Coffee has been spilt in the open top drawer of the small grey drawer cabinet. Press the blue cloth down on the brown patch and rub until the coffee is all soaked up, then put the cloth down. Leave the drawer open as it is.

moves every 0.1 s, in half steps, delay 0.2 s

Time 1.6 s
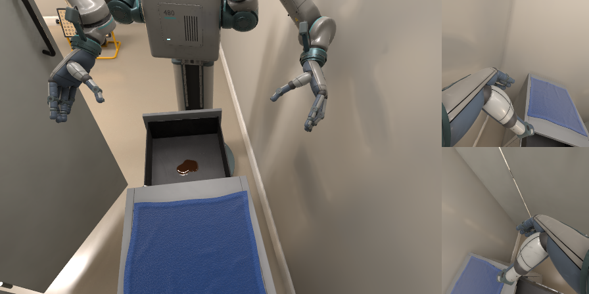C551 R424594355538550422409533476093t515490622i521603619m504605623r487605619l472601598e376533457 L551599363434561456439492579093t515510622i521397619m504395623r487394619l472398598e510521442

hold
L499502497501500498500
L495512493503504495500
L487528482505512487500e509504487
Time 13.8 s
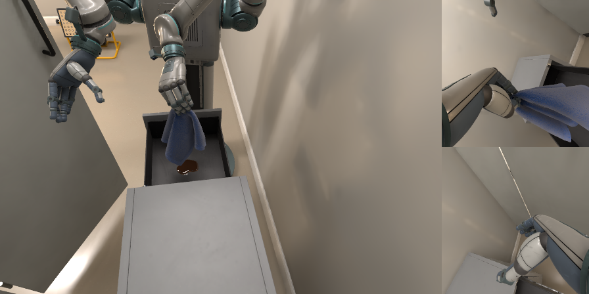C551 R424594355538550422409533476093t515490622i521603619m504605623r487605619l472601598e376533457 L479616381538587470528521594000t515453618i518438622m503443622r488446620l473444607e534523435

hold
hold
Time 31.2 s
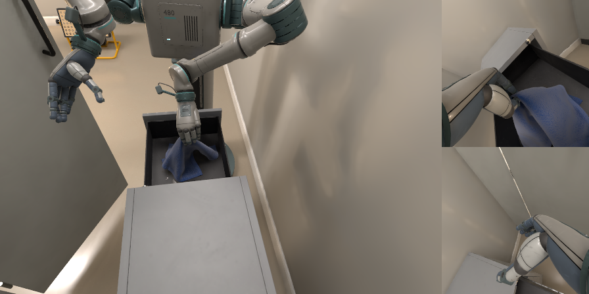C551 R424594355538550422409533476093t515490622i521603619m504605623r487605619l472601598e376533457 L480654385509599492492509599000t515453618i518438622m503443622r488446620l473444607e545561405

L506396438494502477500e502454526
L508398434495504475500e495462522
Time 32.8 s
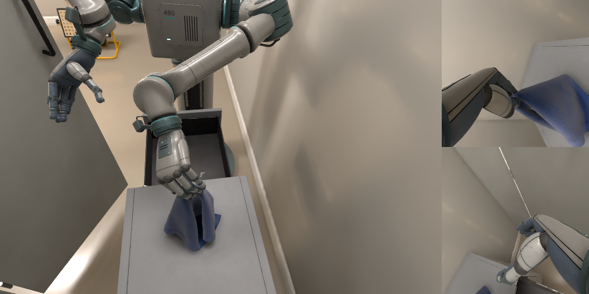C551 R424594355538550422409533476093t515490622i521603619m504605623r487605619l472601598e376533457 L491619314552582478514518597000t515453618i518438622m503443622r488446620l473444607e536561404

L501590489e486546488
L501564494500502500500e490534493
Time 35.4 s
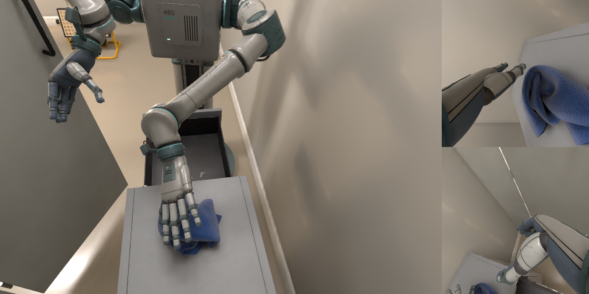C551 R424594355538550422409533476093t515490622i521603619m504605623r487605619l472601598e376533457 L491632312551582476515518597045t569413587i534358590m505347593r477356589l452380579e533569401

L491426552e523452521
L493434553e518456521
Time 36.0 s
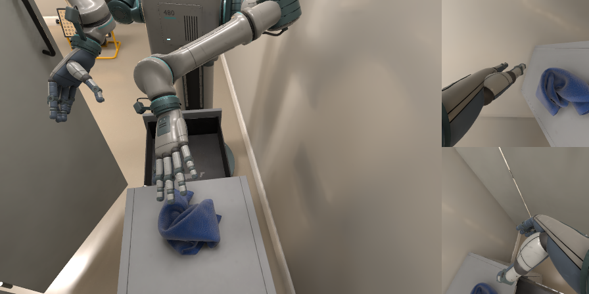C551 R424593355538550422409533476093t515490622i521603619m504605623r487605619l472601598e376533457 L489611326551582476515519597045t569413587i534358590m505347593r477356589l452380579e540555407

L500500500
hold
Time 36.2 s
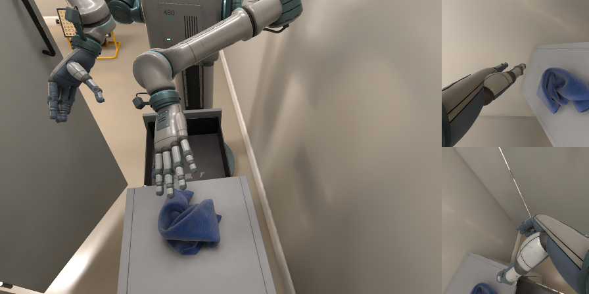C551 R424594355538550422409533476093t515490622i521603619m504605623r487605619l472601598e376533457 L488609327551582476515518597045t569413587i534358590m505347593r477356589l452380579e541554407

hold
hold
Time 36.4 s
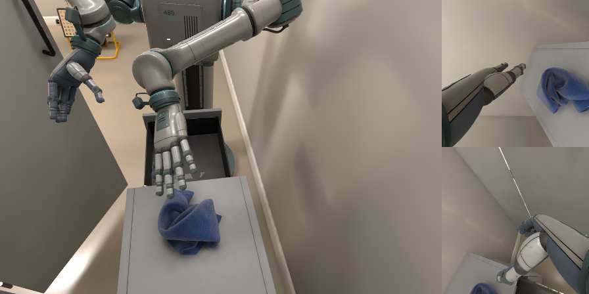C551 R424594355538550422409533476093t515490622i521603619m504605623r487605619l472601598e376533457 L488609327552582476515518597045t569413587i534358590m505347593r477356589l452380579e541554407

hold
hold
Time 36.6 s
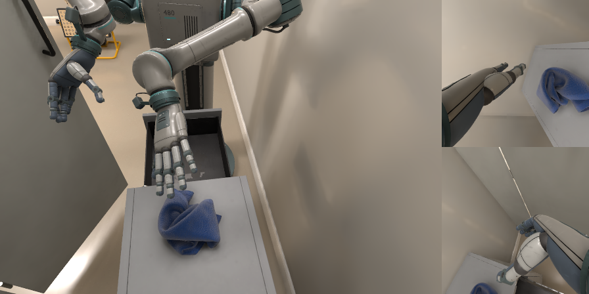C551 R424594355538550422409533476093t515490622i521603619m504605623r487605619l472601598e376533457 L488609327552582476515518597045t569413587i534358590m505347593r477356589l452380579e541553407

hold
hold
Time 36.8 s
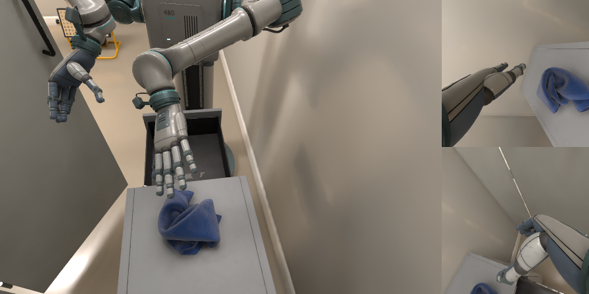C551 R424594355538550422409533476093t515490622i521603619m504605623r487605619l472601598e376533457 L488609327552582476515518597045t569413587i534358590m505347593r477356589l452380579e541554407

hold
hold
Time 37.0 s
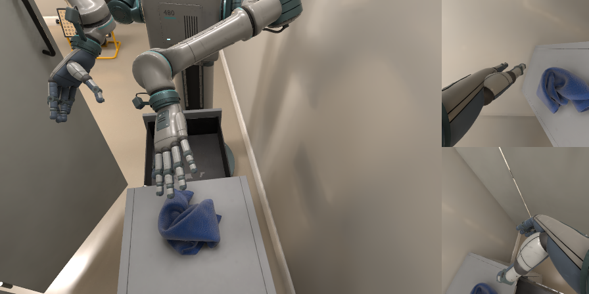C551 R424594355538550422409533476093t515490622i521603619m504605623r487605619l472601598e376533457 L488609327552582476515518597045t569413587i534358590m505347593r477356589l452380579e541554407

hold
hold
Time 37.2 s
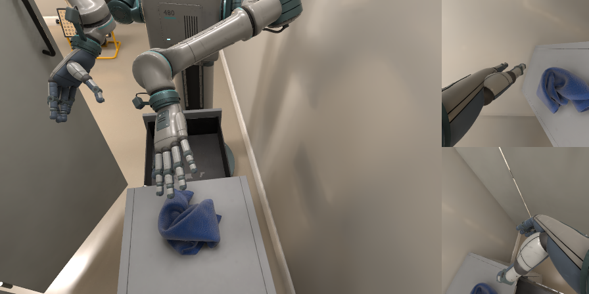C551 R424594355538550422409533476093t515490622i521603619m504605623r487605619l472601598e376533457 L488609327552582476515518597045t569413587i534358590m505347593r477356589l452380579e541554407

hold
hold
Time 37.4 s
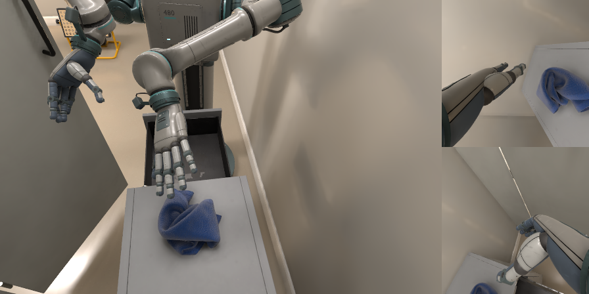C551 R424594355538550422409533476093t515490622i521603619m504605623r487605619l472601598e376533457 L488609327552582476515518597045t569413587i534358590m505347593r477356589l452380579e541554407

hold
hold
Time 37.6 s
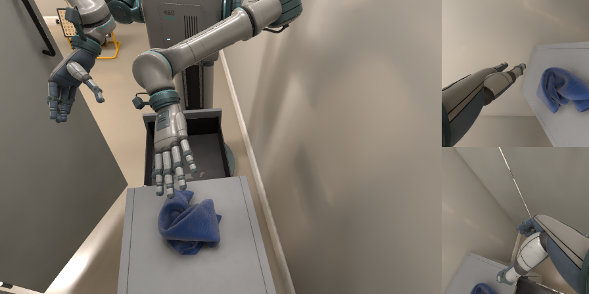C551 R424594355538550422409533476093t515490622i521603619m504605623r487605619l472601598e376533457 L488609327552582476515518597045t569413587i534358590m505347593r477356589l452380579e541554407

done
